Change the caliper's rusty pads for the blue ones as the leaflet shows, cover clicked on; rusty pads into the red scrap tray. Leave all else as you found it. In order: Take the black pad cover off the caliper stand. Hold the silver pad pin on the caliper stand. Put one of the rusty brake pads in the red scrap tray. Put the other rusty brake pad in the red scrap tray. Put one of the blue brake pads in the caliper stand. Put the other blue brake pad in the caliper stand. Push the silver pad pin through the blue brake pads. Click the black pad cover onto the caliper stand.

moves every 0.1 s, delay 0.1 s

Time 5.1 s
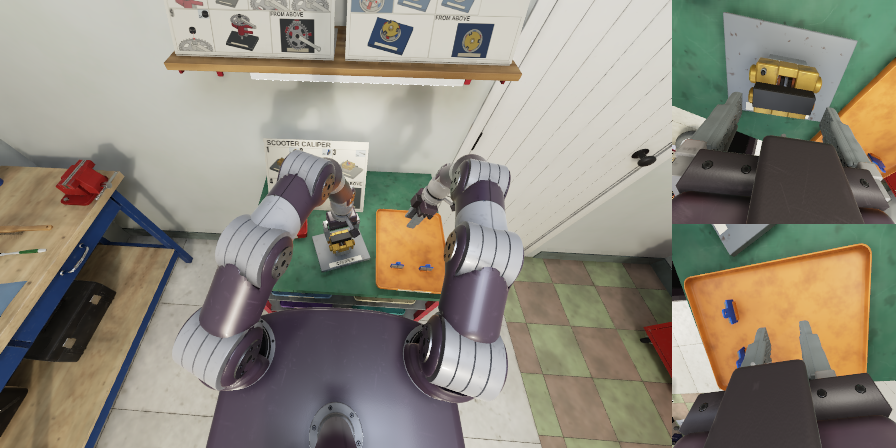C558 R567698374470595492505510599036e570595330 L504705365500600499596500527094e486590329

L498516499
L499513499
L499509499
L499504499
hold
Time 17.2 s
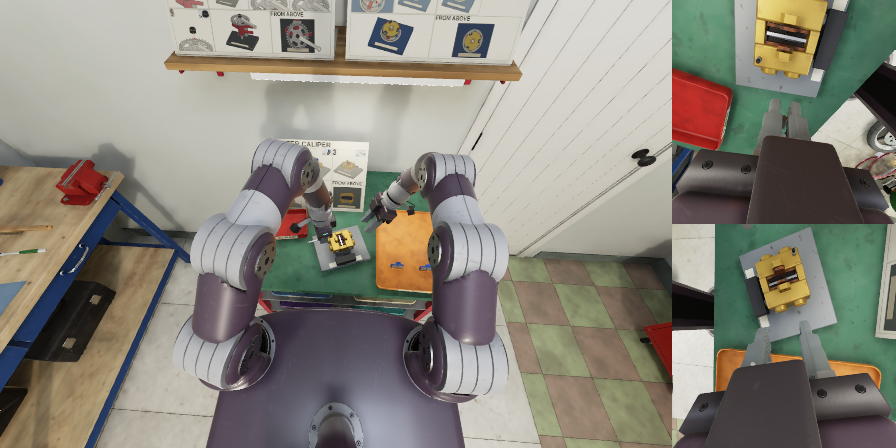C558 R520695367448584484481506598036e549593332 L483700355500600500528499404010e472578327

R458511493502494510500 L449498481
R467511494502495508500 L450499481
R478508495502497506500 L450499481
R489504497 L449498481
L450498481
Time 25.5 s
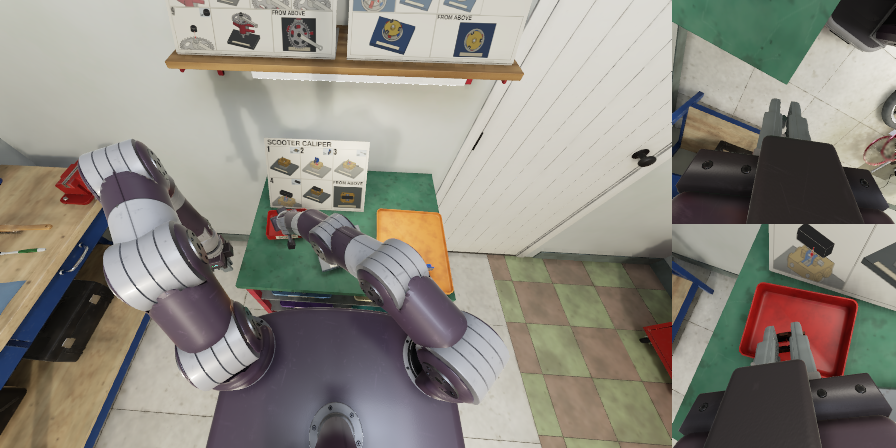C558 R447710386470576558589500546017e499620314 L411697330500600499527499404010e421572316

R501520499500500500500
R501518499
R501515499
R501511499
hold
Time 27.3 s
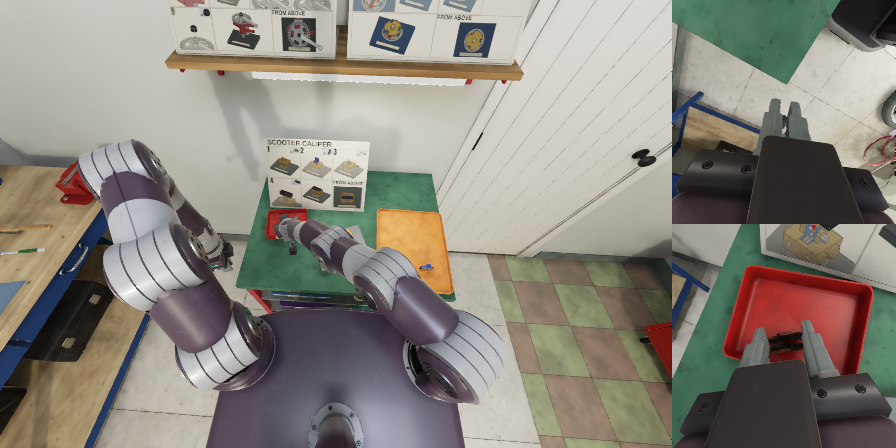C558 R447719387471576558589500545040e499630314 L411697330500600499527499404010e421572315

R501483498
R503484497499500500500
R511484492495501499500
R521483486490503499500
R530479480486504498500
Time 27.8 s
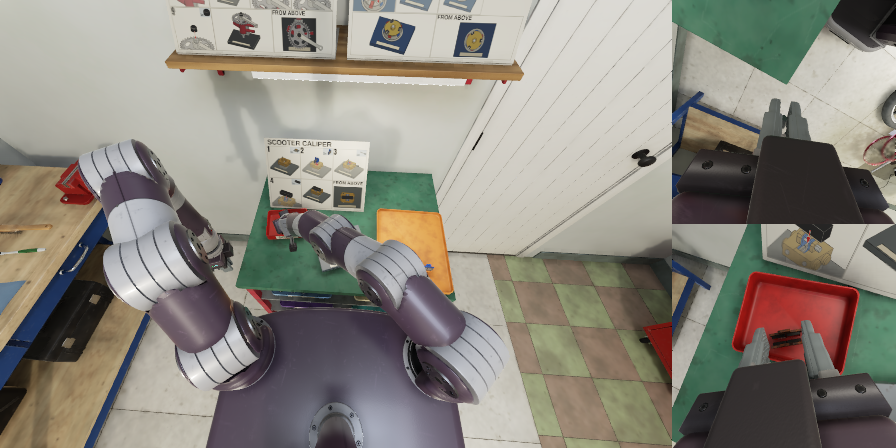C558 R453710383473582551591503542040e500616315 L411697330500600499527499404010e421572316

R535476475484505496500
R535477475484505496500
R533481475486505496500
R532483476487505496500
R535481475485505497500
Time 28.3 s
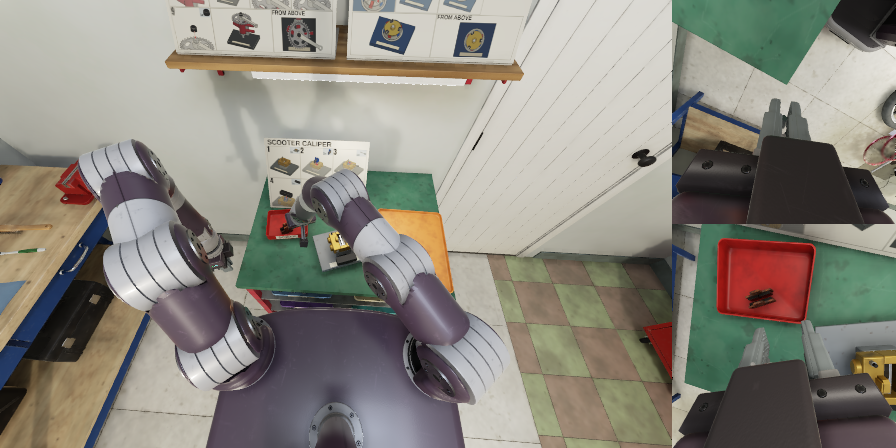C558 R468700373482593533594507533040e503589320 L411697330500600499527499404010e421572315

R541481474484506497500
R545483475485506497500
R547486477487506497500
R548490479488506497500
R550494481490506498500
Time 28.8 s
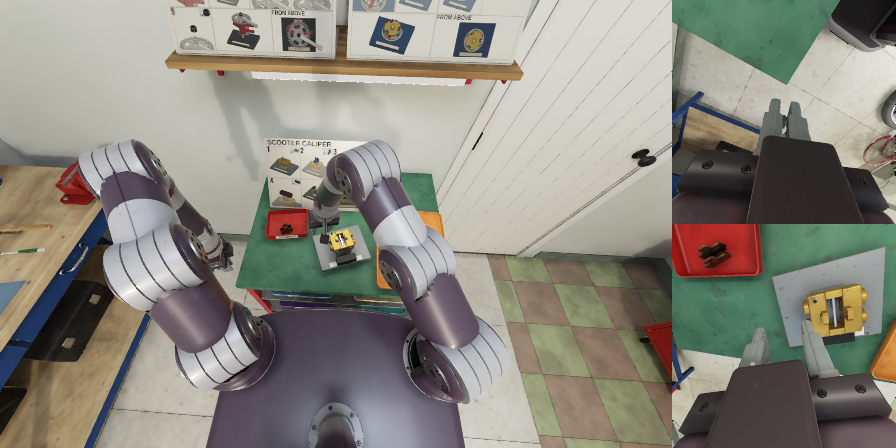C558 R494691360489599509598509519040e516575322 L411697330500600499528499404010e420572316

R551497483491506498500
R551498484492506499500
R551499484493506499500
R552501484493506499500
R551503484493505499500
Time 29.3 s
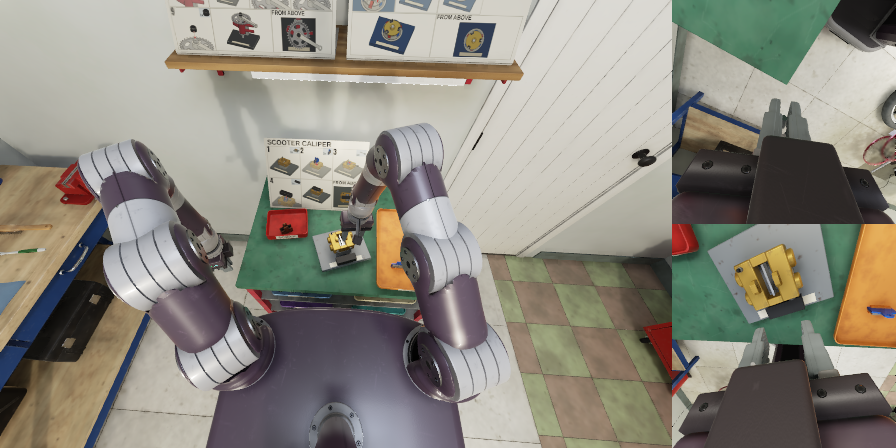C558 R518691352490600498599510508040e532570325 L411697330500600499528499404010e420572315

R550506484492505498520
R549512484492505497500
R546517485492505497500
R543522486492505497500
R541526487492505496500
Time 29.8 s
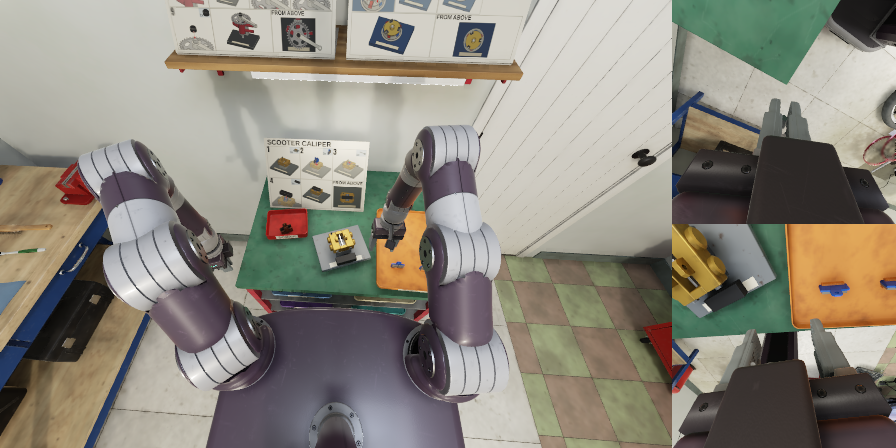C558 R543698345492598484600507498060e548576329 L411697330500600499528499404010e420572316

R538527488492505495500
R534525488493504496500
R526520491495503497500
R518514494496502497500
R509507496
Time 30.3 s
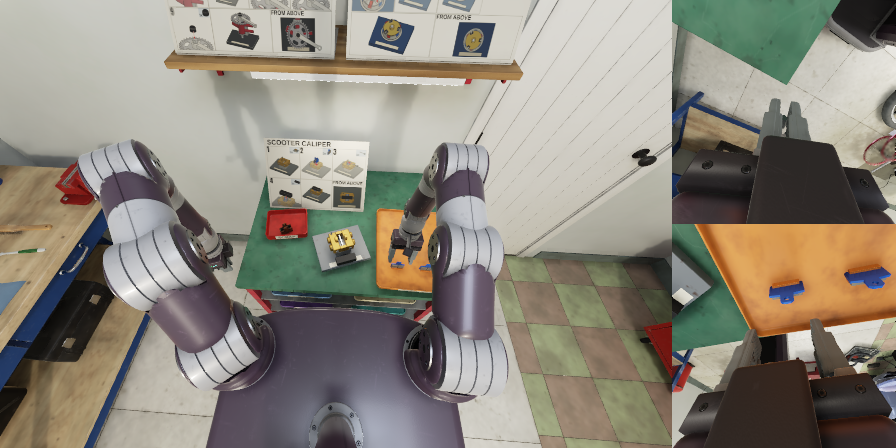C558 R558710340496596473600501490060e558588334 L411697330500600499527499404010e420572315

R503502498
hold
hold
hold
hold
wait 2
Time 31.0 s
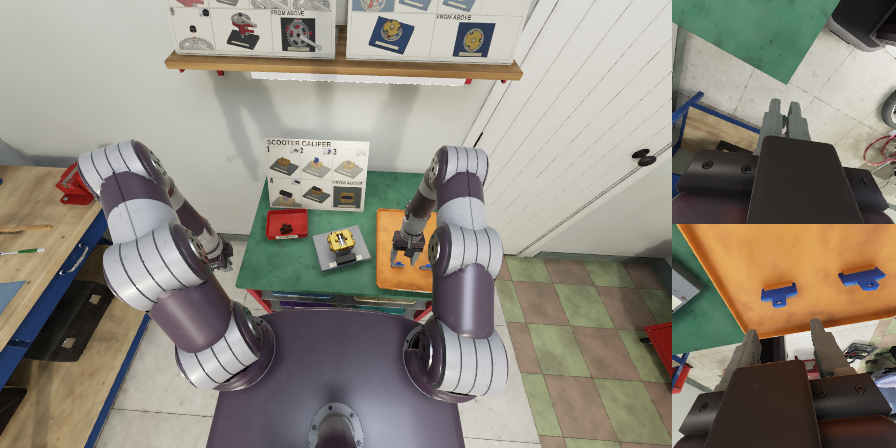C558 R559710340497596472600500490060e558589334 L411697330500600499527499404010e420572315

R500511501500500500476
R499521502
R500521501
R500516500
R500509499
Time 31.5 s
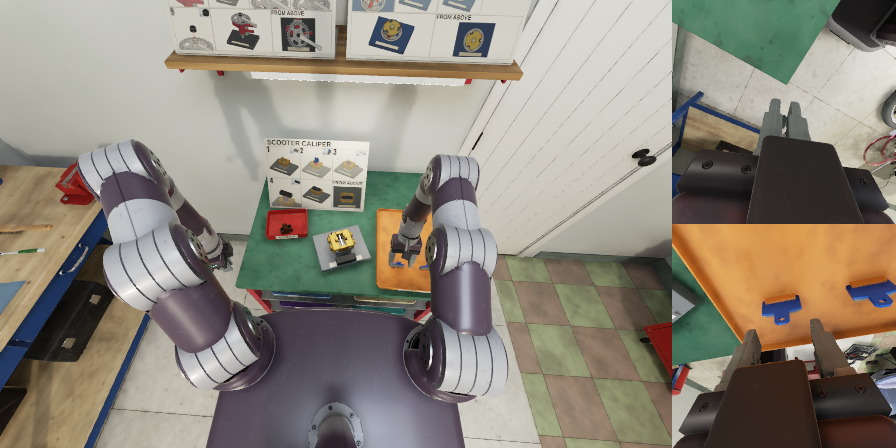C558 R558719341497596472600500490036e558597335 L411697330500600499527499404010e420572315

hold
hold
R501499499500500500464
hold
hold
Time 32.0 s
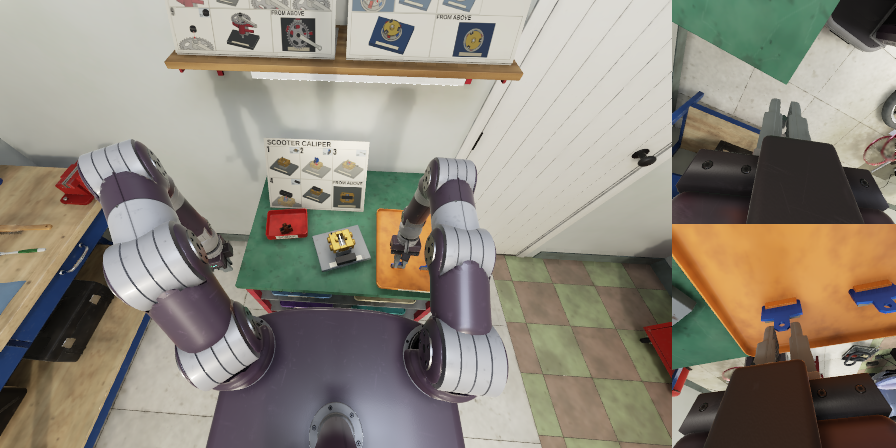C558 R558720341497596472600500490017e558598336 L411697330500600499527499404010e420572315

hold
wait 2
R500493499
R500486499
R496479501501503500500
R491473503501507500500
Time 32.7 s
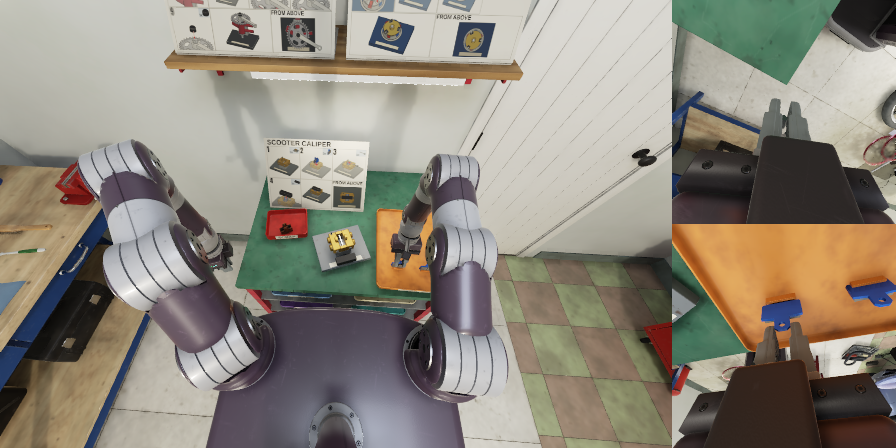C558 R558715341497596473599500489017e557593335 L411697330500600499527499404010e420572315

R484466505501512499500
R478462508501516499500
R470467512502521500500
R463475515502524500500
R460483517501526501500
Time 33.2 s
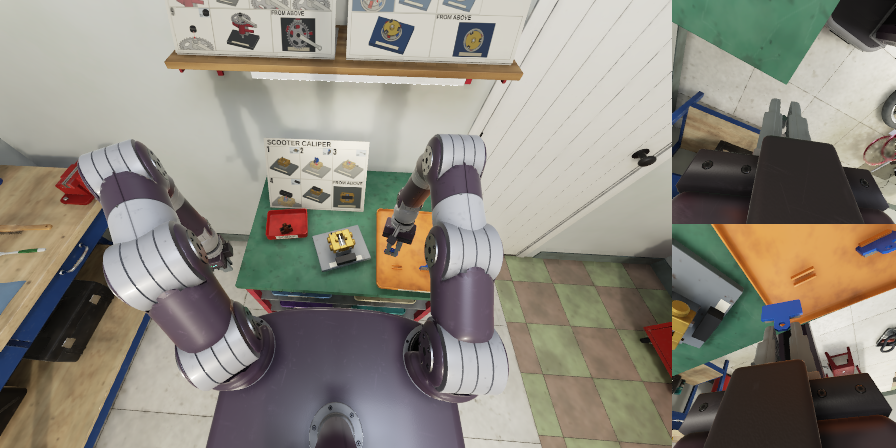C558 R542697348491597479588498453017e549578331 L411697330500600499527499404010e420572316

R460487516501526501500
R461489516501526502500
R459489517501527502500
R459492517500526502500
R459496517500525503500
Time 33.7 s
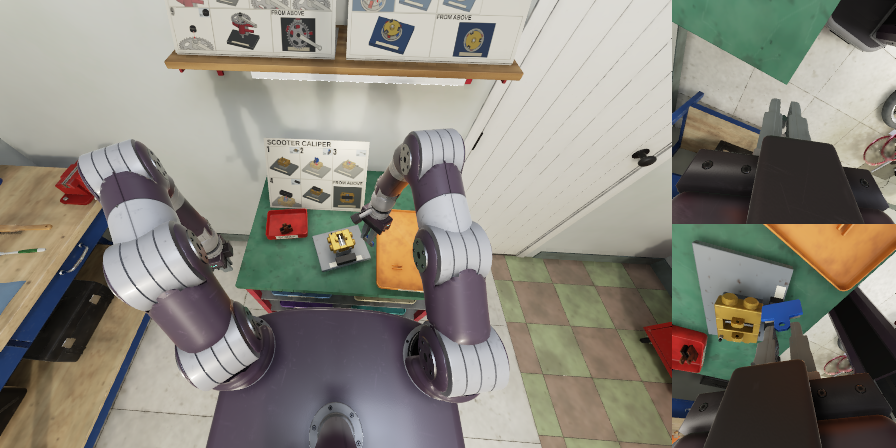C558 R520692357481597486555499417017e538576329 L411697330500600499527499404010e420572315

R459500517499523503500
R463503516499520503500
R471504513500516502500
R479503509500511502500
R490501504500506502500
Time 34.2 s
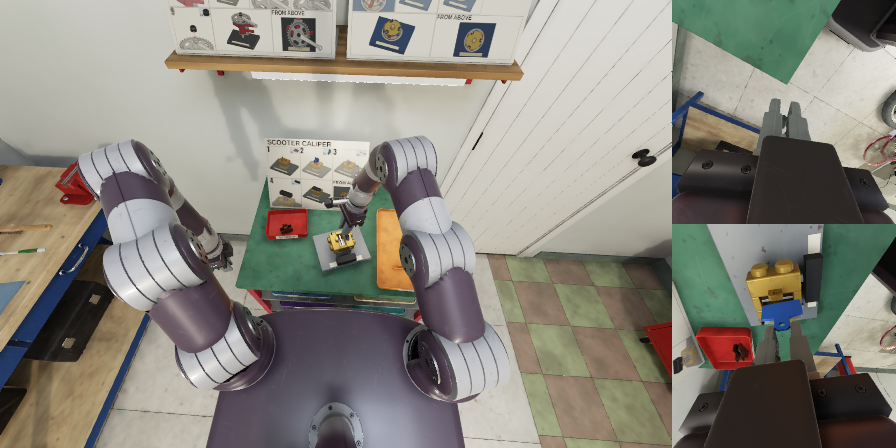C558 R505694364475596491530499405017e530582330 L411697330500600499527499404010e420572315

R498499500
hold
hold
R501507499
R501515498501500500500
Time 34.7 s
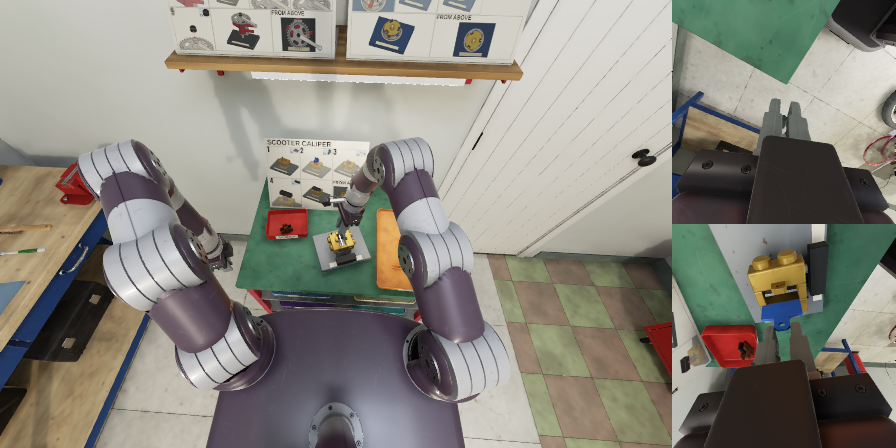C558 R504695364474596491528499404017e530583330 L411697330500600499527499404010e420572315

R501516498
R501511499
R502508499
R502505499
R503503499
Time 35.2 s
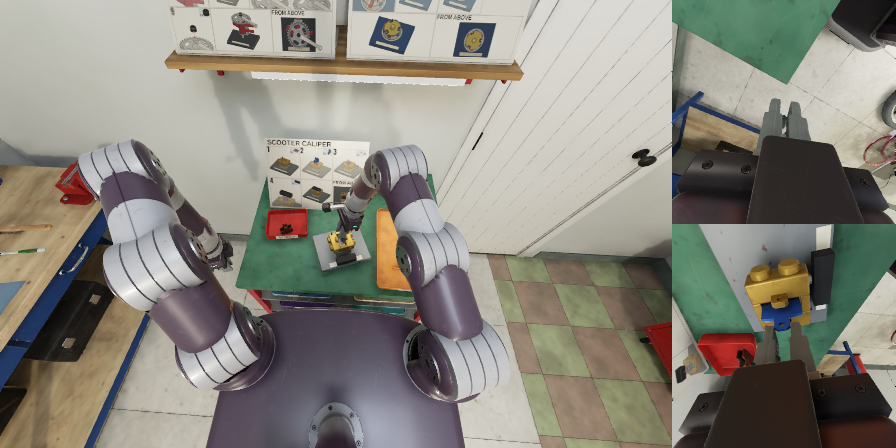C558 R504702364474596492528500404017e529588332 L411697330500600499527499404010e420572315

R503503499
R502506499
R501509499
R500512499
R500513498
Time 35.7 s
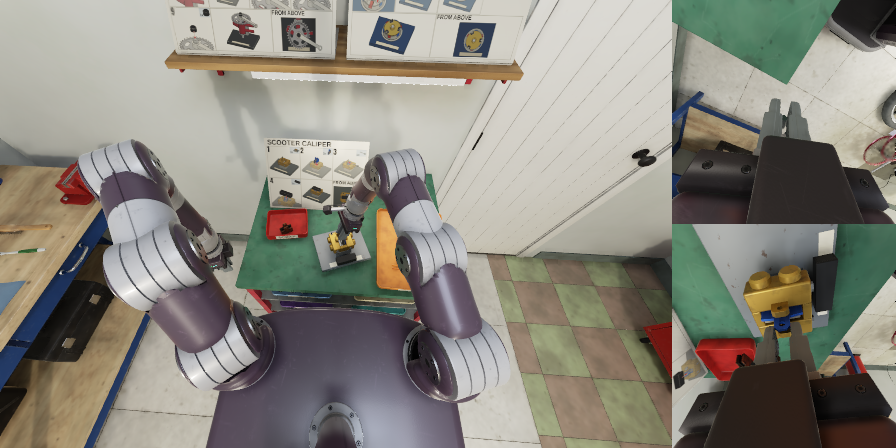C558 R504706364474596492528499404017e529592333 L411697330500600499527499404010e420572315

R501507498
R501501499
R501499499
hold
R501499499500500501515
hold
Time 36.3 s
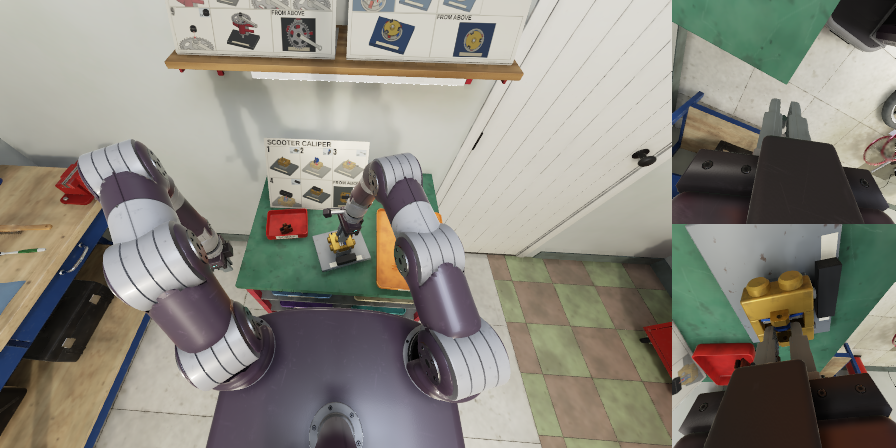C558 R504709364473596492528500404026e529593333 L411697330500600499527499404010e420572315

hold
hold
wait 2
R501492499
R503485498500499500500
R513486494501495499500
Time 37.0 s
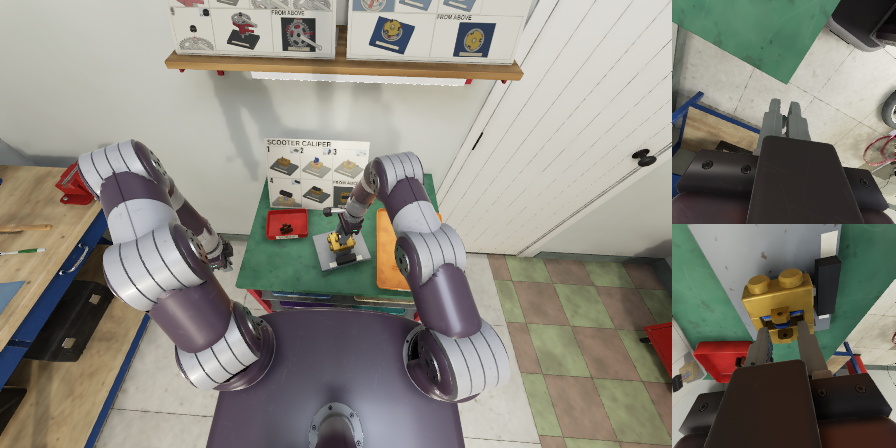C558 R504706364473596492529500404032e530591333 L411697330500600499527499404010e420572315

R526491491501491499500
R537493488501488498500
R545493485501485498500
R548495484502483498500
R549499483502483497500
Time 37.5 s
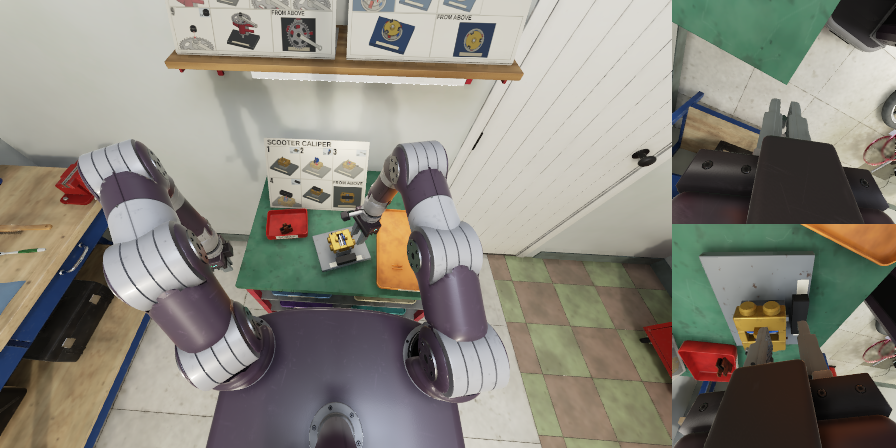C558 R526702357478597489553502415032e541584332 L411697330500600499528499404010e420572315

R550503483503482496500
R551506484504481496500
R551507484504480495500
R551508483503480495500
R552509484503480495500
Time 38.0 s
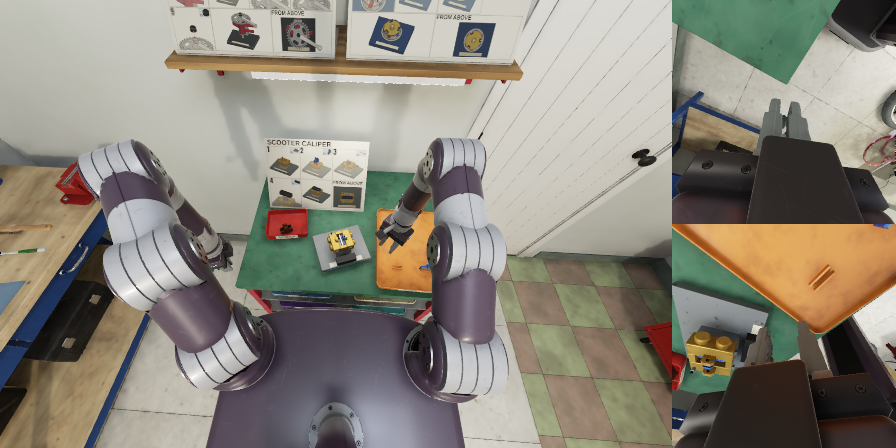C558 R550705350487599490577503437032e556582331 L411697330500600499528499404010e420572315

R552509483502480495528
R551508483500479496500
R550508482496478497500
R547508482492477499500
R541506484490478501500
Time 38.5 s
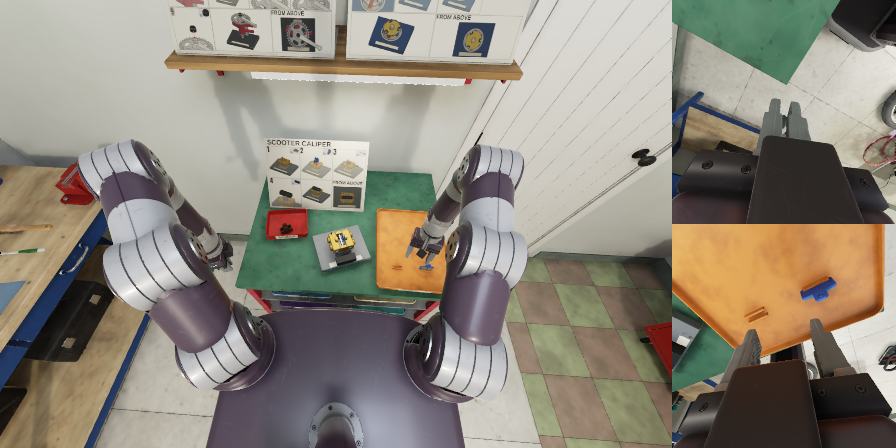C558 R579710340495598481597500476060e572587329 L411697330500600499527499404010e420572316

R531504487491483501500
R520503491493489501500
R510501495496494500500
R503500498
R501499499
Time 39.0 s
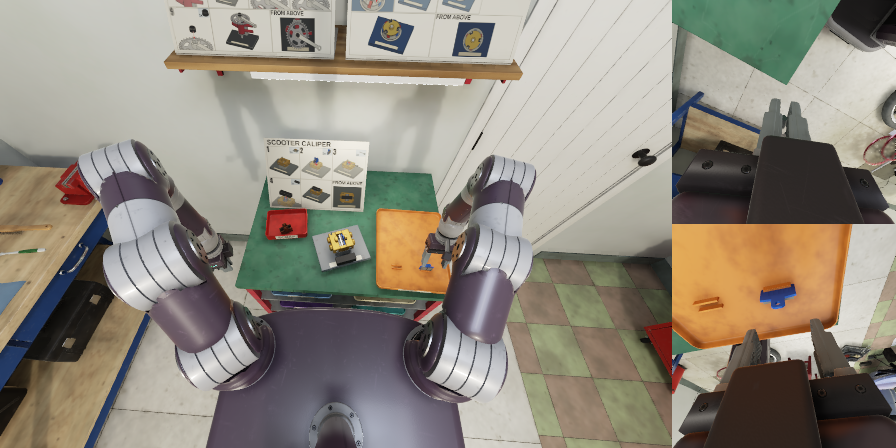C558 R586711337497596473600500490060e578591328 L411697330500600499527499404010e420572315

hold
R500501499500500500476
R498510500
R497519501499499500500
R498520501
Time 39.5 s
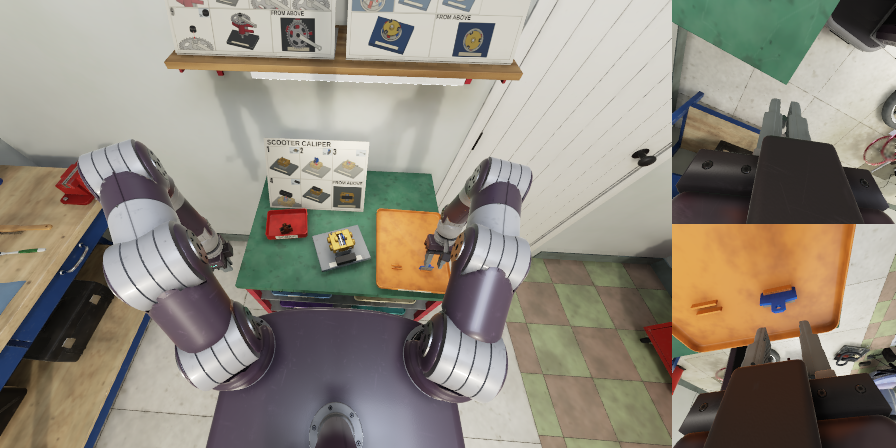C558 R586715338497596472600500491036e578595330 L411697331500600499527499404010e420572316

R500516501
R500509500
hold
hold
R500498499501500499464
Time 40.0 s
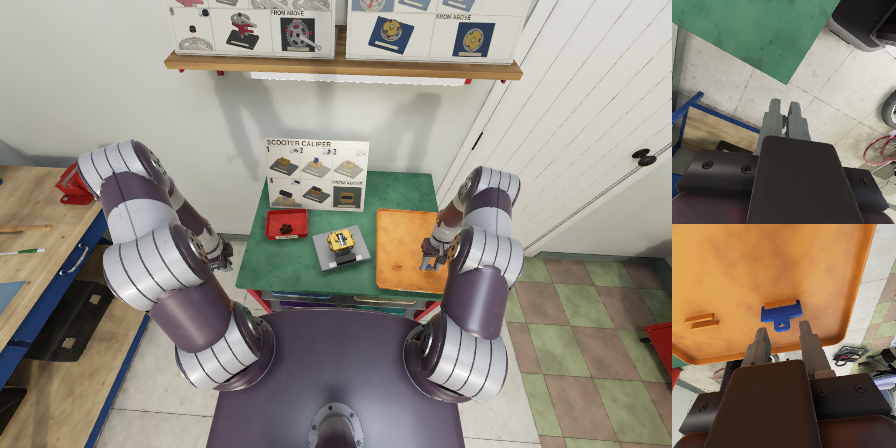C558 R585720338498596472600500491036e578600330 L411697330500600499527499404010e420572315

R500499499
R500499499500500500500
hold
hold
hold
R501493499
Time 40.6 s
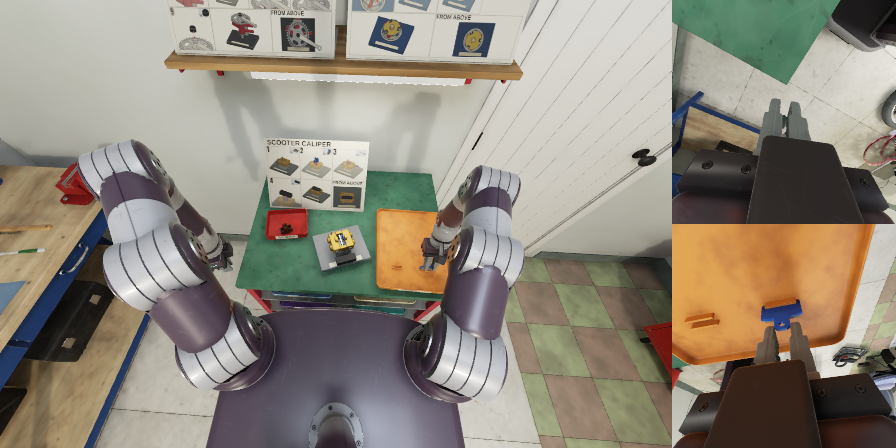C558 R585719338498596472600499491017e577599330 L411697330500600499527499404010e420572315

R500486499
R494479500501495501500
R487473502502490501500
R480466505502484502500
R474463508503480502500
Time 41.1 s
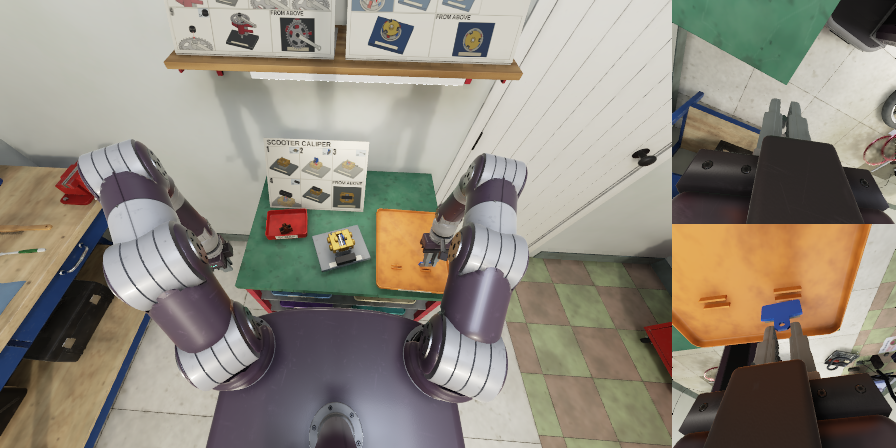C558 R579705340501597475600501510017e572587329 L411697330500600499527499404010e420572315

R469470510504476502500
R465480510503474503500
R463488511503473502500
R462492512503472502500
R462493512503472501500
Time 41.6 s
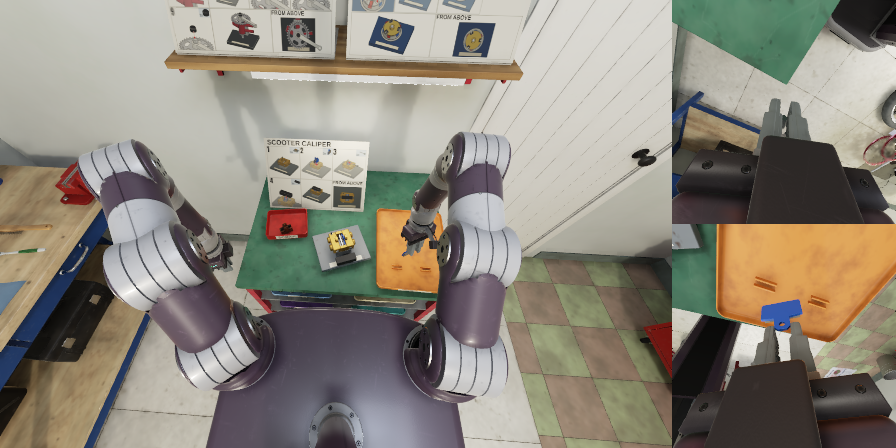C558 R562697346508598483585502552017e555576328 L411697330500600499527499404010e420572315

R462493511503473501500
R461492511502473500500
R462492511501473499500
R462493511501472499500
R463494511501472499500
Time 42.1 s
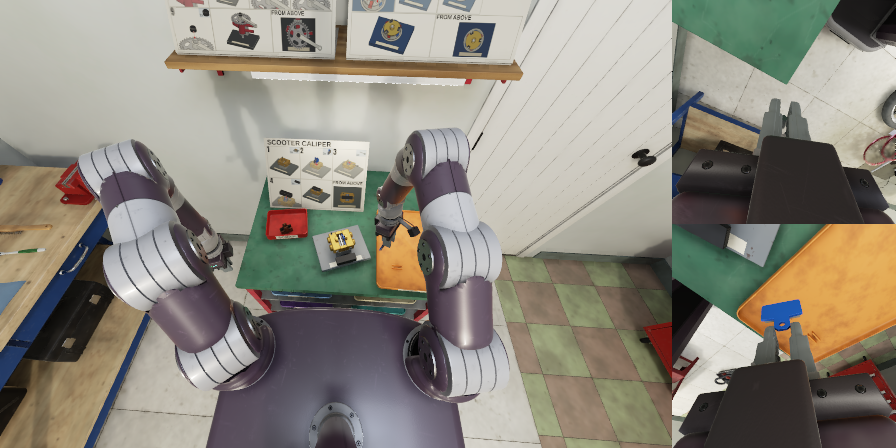C558 R541694353516598492548499588017e538574327 L411697330500600499527499404010e420572315

R462495512501473498500
R460496512500473498500
R459499512500474497500
R459501511500475497500
R460502512500476497500
